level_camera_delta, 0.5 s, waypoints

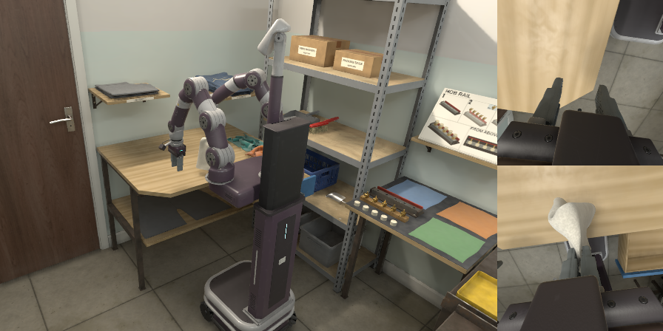R -162 732 1820, 0 100 0, 75 0 66, 8. L -321 824 1666, -1 100 0, 62 1 -78, 50. Base. Camera 1744, 3 43 90, 100 -6 0

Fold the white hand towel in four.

R500500500500500500496 L500500500 B500500500
